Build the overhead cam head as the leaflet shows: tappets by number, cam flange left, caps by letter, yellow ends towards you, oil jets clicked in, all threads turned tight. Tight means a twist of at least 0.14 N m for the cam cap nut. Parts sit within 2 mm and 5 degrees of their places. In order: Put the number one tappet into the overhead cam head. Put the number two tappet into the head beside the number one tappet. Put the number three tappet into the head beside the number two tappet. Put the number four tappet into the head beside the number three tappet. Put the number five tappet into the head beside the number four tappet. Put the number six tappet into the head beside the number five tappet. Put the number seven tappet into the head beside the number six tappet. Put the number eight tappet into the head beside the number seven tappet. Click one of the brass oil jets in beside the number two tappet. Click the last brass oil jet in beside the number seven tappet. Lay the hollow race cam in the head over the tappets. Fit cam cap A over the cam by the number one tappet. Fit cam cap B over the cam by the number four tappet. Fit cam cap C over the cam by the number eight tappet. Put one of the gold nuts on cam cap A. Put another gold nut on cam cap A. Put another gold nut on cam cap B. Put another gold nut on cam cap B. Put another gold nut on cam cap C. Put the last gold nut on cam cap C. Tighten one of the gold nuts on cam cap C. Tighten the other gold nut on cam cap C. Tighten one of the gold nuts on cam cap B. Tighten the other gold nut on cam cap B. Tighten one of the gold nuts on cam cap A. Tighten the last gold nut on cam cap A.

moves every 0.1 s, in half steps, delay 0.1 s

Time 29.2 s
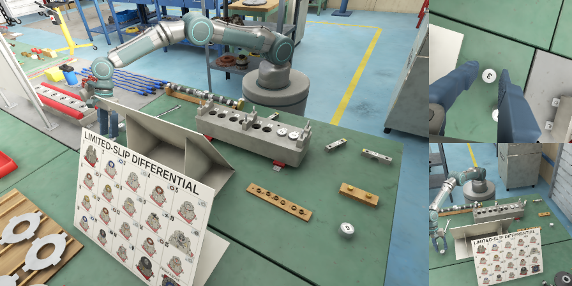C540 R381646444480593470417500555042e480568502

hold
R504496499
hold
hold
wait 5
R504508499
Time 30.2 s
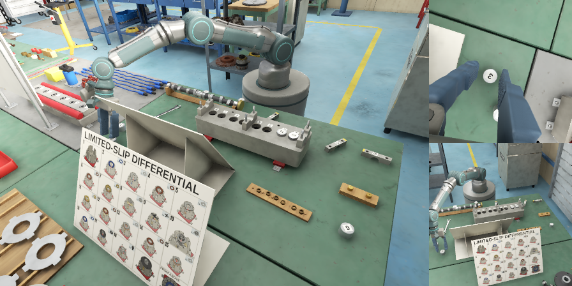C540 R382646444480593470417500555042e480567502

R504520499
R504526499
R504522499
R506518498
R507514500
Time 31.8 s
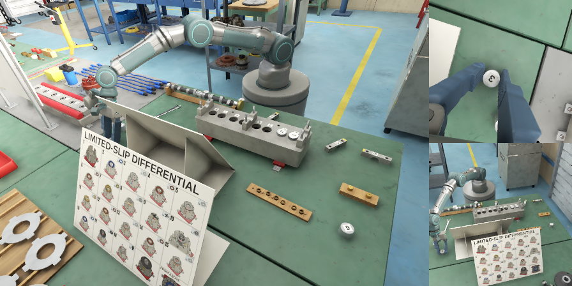C540 R383654443480593470417500555031e479569501

R503474500
R503448500
R503416500
R503396500
R506388501
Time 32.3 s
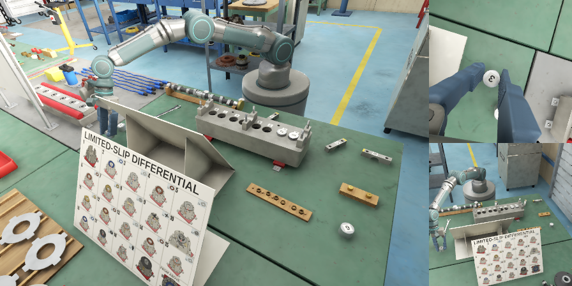C540 R383641443480593470417500555031e481566501

R510388500500498500500
R522390497500494500500
R538394495503490500500
R563410492504482499500
R585432489506476498500
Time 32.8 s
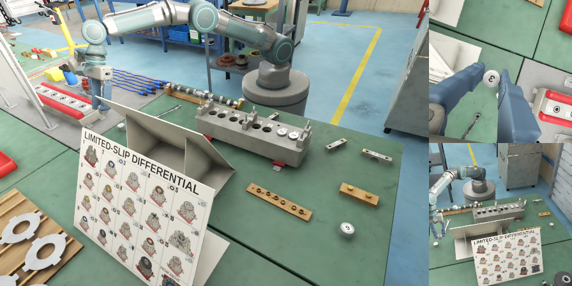C540 R388612442482594470414499550031e485557502

R602456484507472500500
R610478483507470500500
R616494484508468497500
R616502484507466495500
R615504482505466497500
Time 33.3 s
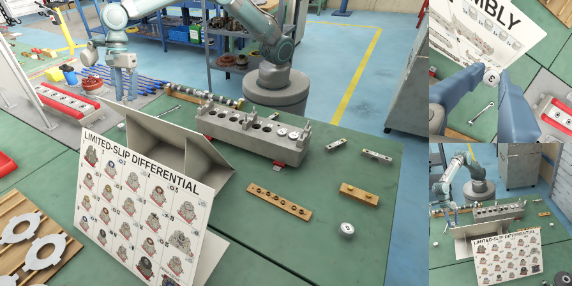C540 R416605438490596472403497524031e502535504

R616504484505468497500
R616504484503468498500
R616504484502466496500
R616502484502466496500
R616504484502466496500
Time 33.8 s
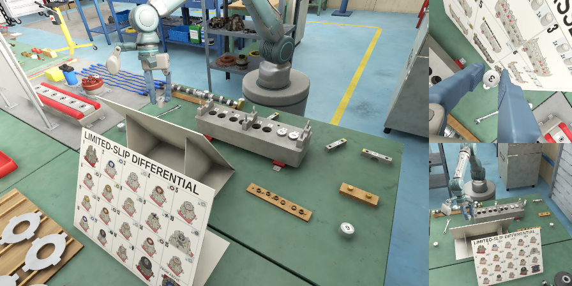C540 R447607433500596474400498493031e519522505

R617504485502468496500
R617504485499468496500
R616502484499466496500
R616502487499466496500
R617504485499468496500
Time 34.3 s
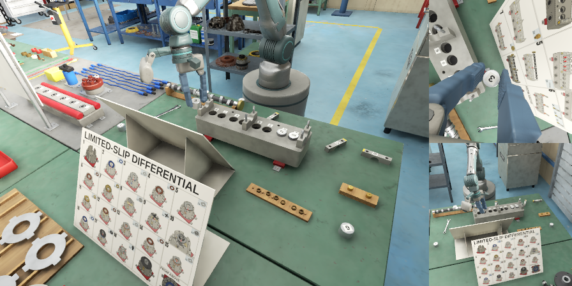C540 R478609429510597476407500462031e533515508

R617504485497468495500
R616504487497466495500
R616502487497466495500
R616502487497468495500
R617504488494468495500
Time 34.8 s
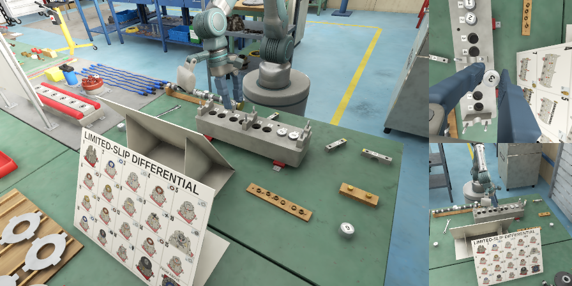C540 R509611425520596478423501436031e545511510

R615512489494468495500
R608524490494470495500
R586552490495476493500
R561572493497484495500
R532570497498492497500
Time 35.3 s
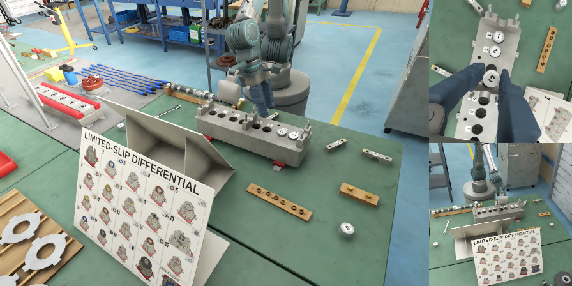C540 R537620422528594481443500418031e552510509

R511552502
R501526502
hold
hold
hold
hold
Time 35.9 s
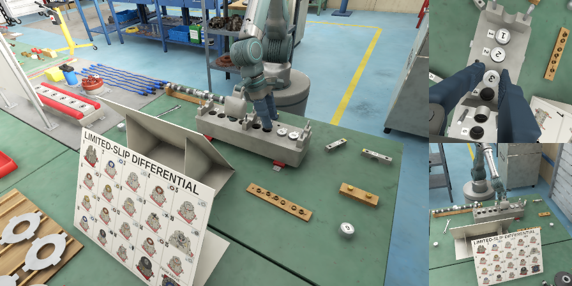C540 R539630421530593480445500417031e550512503

R500498503500498500500
hold
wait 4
R498504501
R497510502
R498512501
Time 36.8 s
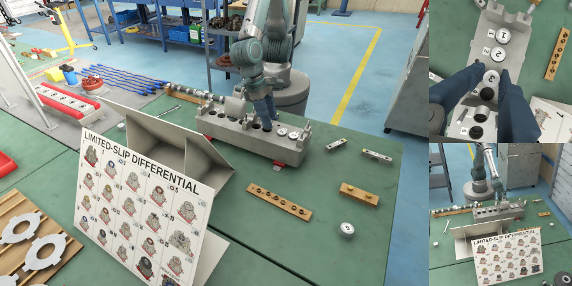C540 R539630421530593481445500416031e550512503

R500510503
R500510503
R500510503
R501506502
hold
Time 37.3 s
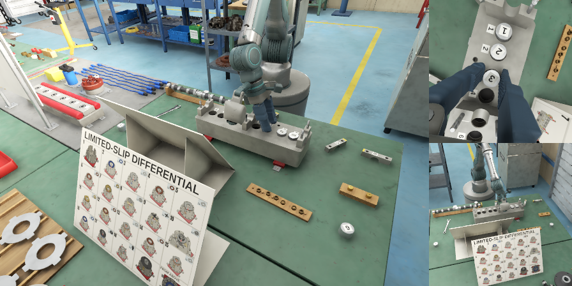C540 R539634421530593481445500416031e549513501

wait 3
R500498503
R497498502
hold
hold
R500498503498500501510
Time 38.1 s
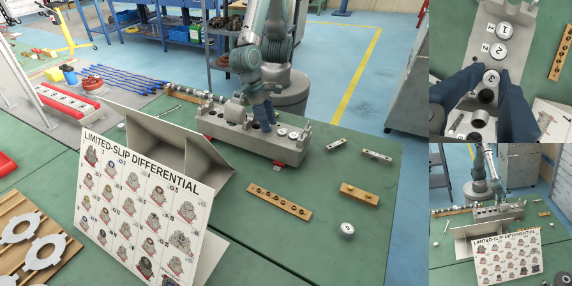C540 R539635422530593481445500416031e549513501

R500498503498500501507
hold
hold
R500494503
R500480500
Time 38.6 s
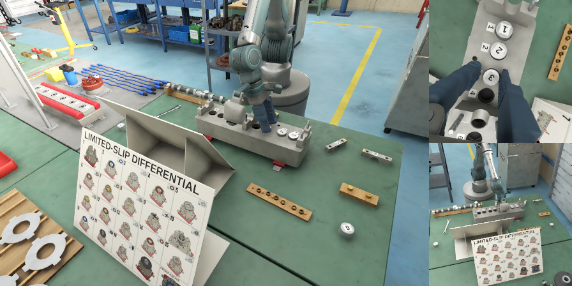C540 R538635422530593480445500416038e549513501

R498462501
R492438503
R480418507501500502500
R452426515502498503500
R425448522502494506500
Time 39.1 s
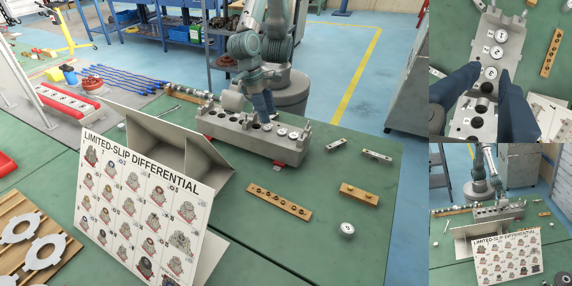C540 R536622422529594480445499416038e551510507

R405472526501494509500
R398486529503494510500
R396494530505494511500
R396496530505492511500
R396498530503492510500
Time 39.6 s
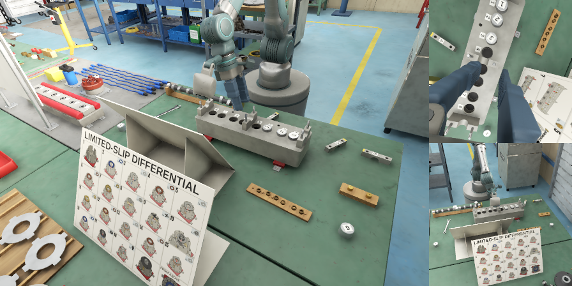C540 R512614429523596484450498414038e545511509

R396496530503494510503
R396496530505494511500
R396496530505494511500
R398498529504494512500
R398496529504494512500
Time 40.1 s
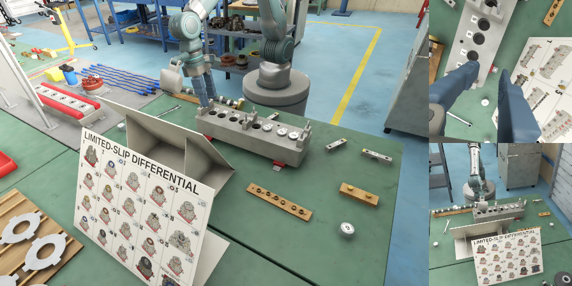C540 R483613436516598489456497410041e534515507

R399496530505492511500
R396496530504492509500
R398496529503494510500
R398496529504494512500
R400496529505492511500
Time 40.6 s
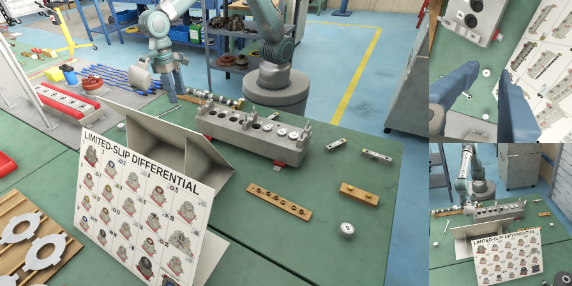C540 R455612444508599492462496408041e522521505

R399496527505492511500
R398496529505494511500
R399496527505494511500
R400496529504494509500
R399496527503494510500
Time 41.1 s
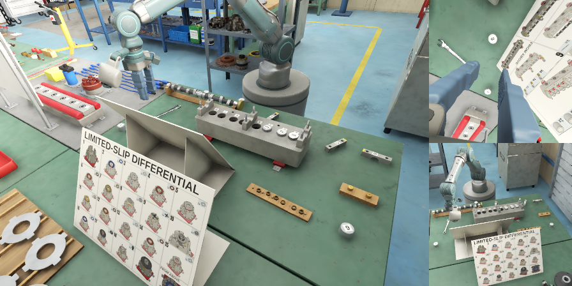C540 R427612452500600497468497405041e507532503

R399504527504494512500
R402514528505494511500
R410534525506494508500
R419554524504494509500
R438578517503494508500
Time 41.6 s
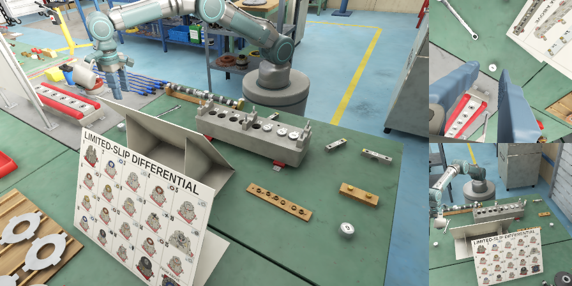C540 R399615459492600501474499403041e489551502

R459592512502496506500
R479600505
R495596503
R501576502
R503552500
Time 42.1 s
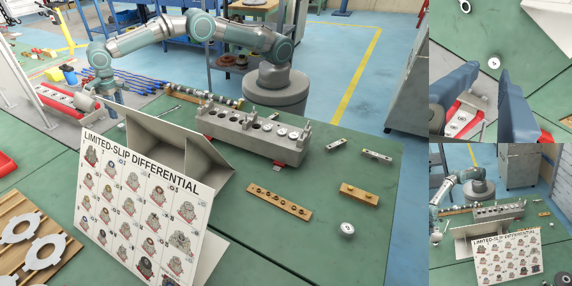C540 R389640462489599503477500403041e482565501

R503524500
R506506501
hold
hold
hold
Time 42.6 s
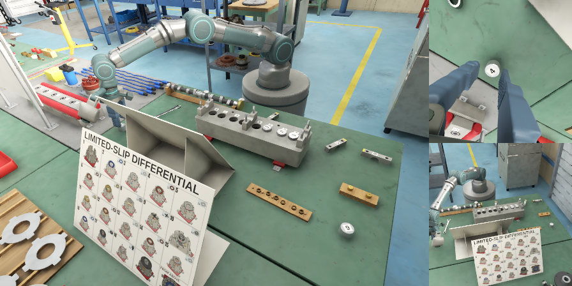C540 R389647462488599503477500403041e481566500

hold
hold
R504496499
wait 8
R504512502
R507528503
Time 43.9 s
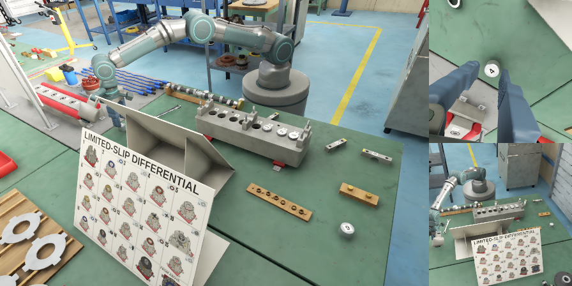C540 R389648462488599502477500403041e481566500

R505532504
R505524504
R503512505
R504502502
hold
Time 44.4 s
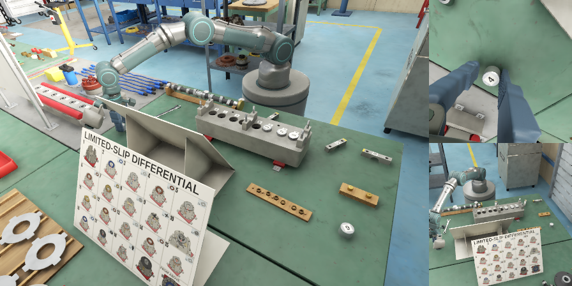C540 R389655463488599503477500403041e481567500

hold
R503496500501500502483
hold
hold
hold
R504492502
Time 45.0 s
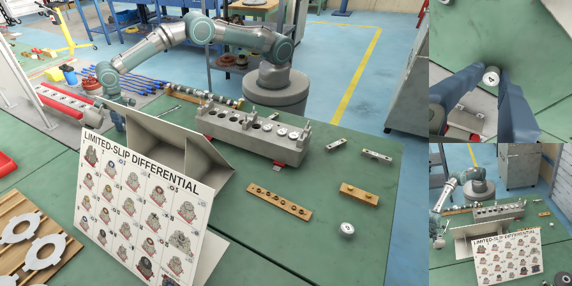C540 R389654463488599503477500403031e481567500

R507474507500500500492
R514450512
R528424519498502501500
R544408520498506501500
R563408516498510504500
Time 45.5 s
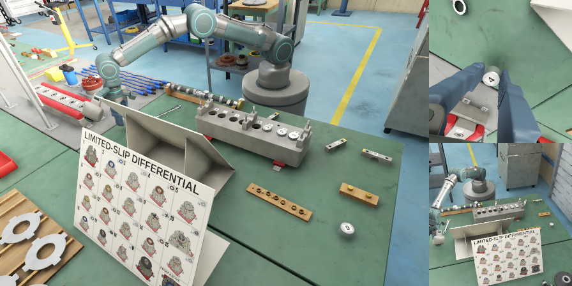C540 R392646465487599503476500403031e484558502

R581422506496514505500
R595438499494520509500
R603452493493522510500
R607460492491522509500
R607462492491524509500
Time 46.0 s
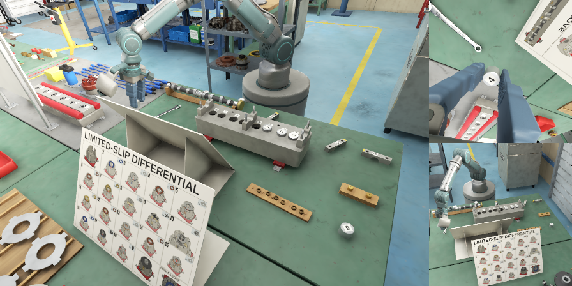C540 R414627466480598500462492408031e505530508

R608462490492522506500
R608464487492520506500
R608468482493518505500
R608472480495516503500
R609476477496512501500
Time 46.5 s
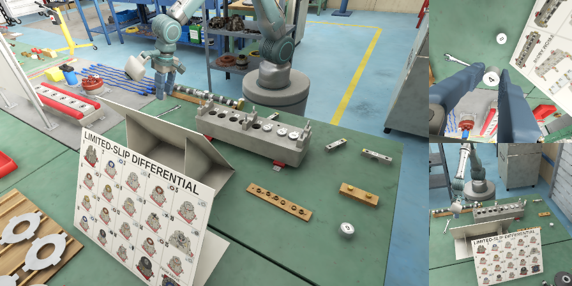C540 R442618463472596497446481418031e530514514

R607478475497510500500
R607480471499508498500
R608484465501504494500
R605488462503500493500
R605492457503500493500
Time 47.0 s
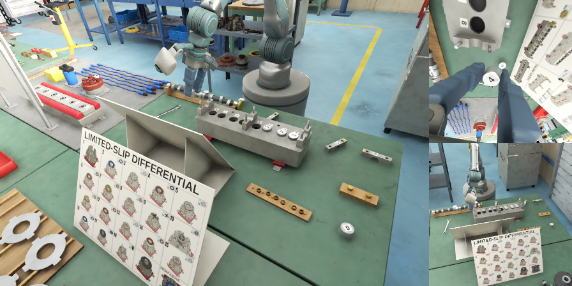C540 R471613455471596497439479424031e547508519

R605494455503498490500
R604496453506494488500
R603496451506494488500
R603498451506494488500
R604498453506492488500
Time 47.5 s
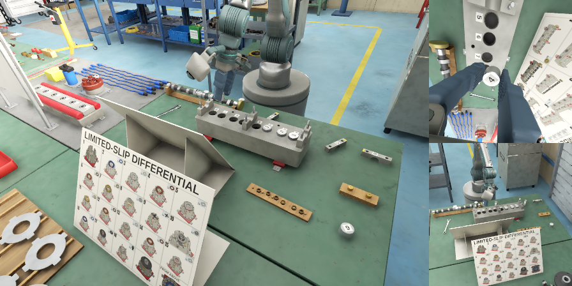C540 R499612443477597501439487422031e554507517

R604500453505492489500
R601508453505494489500
R595520454506494488500
R569550463505494489500
R540578474503496490500
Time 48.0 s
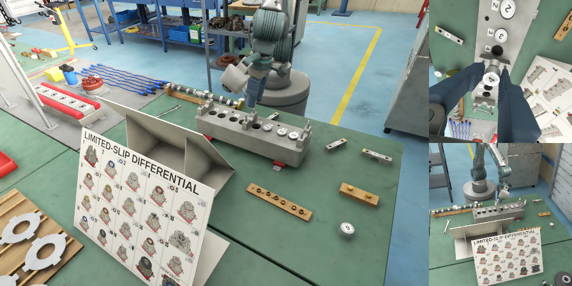C540 R526615431485599506443496418031e558509509

R512574489
R496554498
R492526503
R497506502
hold
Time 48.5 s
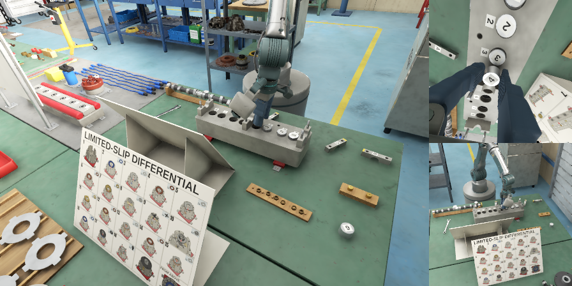C540 R530631427489599507445500417031e556513499

hold
hold
hold
R498498504
R497498502
R497498502
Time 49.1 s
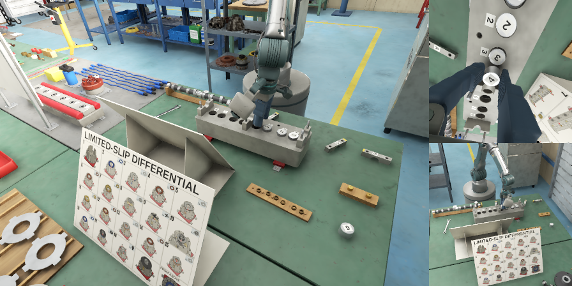C540 R530631427489599507445500417031e556513499

hold
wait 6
R496504505
R494510509
R493512507
R496510505
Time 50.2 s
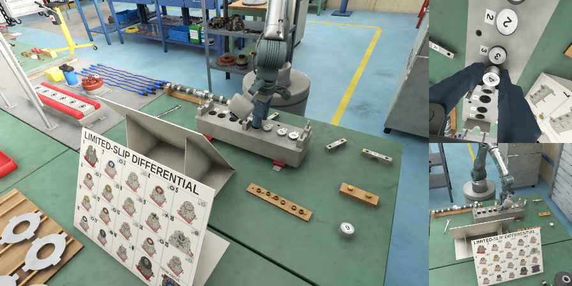C540 R529632428489599507445500417031e555513498

R500510503
R500510503
hold
hold
hold
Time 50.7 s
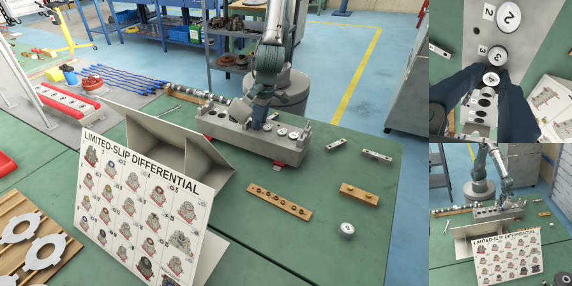C540 R529635428489599507445500417031e555514497

R501498502500500500510
R501498502500500500507
hold
hold
hold
hold
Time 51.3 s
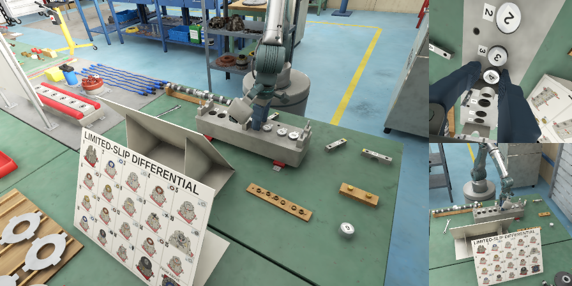C540 R529635428489599507445500417038e555514497

R500488503
R501472502
R505448504
R510424507
R503418528500504503500
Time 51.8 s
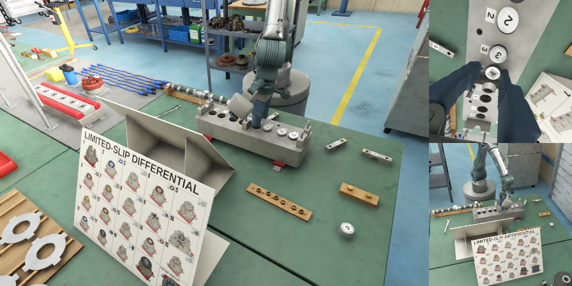C540 R529630428489599507445500417038e556512500

R483432559499510506500
R461458584499514508500
R447486594500516510500
R442506598500518510500
R442512598498518511500
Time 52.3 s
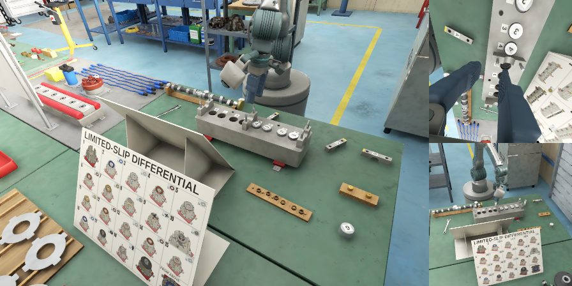C540 R523616444484599506437495422038e559506519

R442512598497518510500
R443512599497518507500
R443514599496520505500
R444514601495522503500
R447516604496524501500
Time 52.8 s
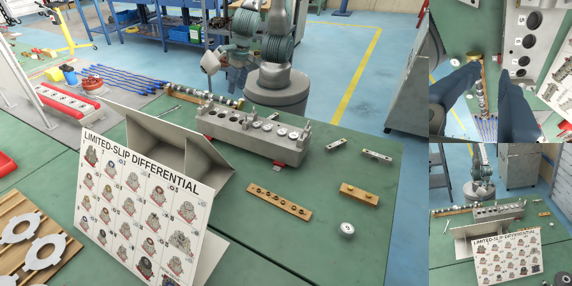C540 R508620470480598506425488435038e562504534

R447518604494524499500
R448520603495526496503
R452522605495528493500
R453524607494530492505
R453524607495532489500
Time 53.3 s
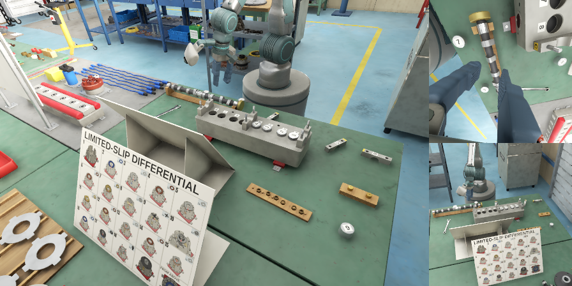C540 R494625498485599504411488455041e565504539

R452528605496532488500
R453534602496532488500
R454548591497526490500
R457568570499520491500
R462572544501514494500
